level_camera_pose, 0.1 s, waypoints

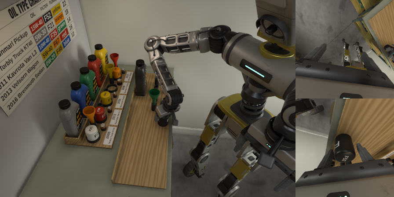R 81 757 651, -16 94 29, -89 0 -46, 72. L 277 458 232, 0 100 0, -50 0 86, 110. Base. Camera 812, 0 69 72, 100 0 0
R520689413484594529411500454072 L569614308500600500450500586110 B500500500

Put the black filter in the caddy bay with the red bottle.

R520689413484594530411500454032
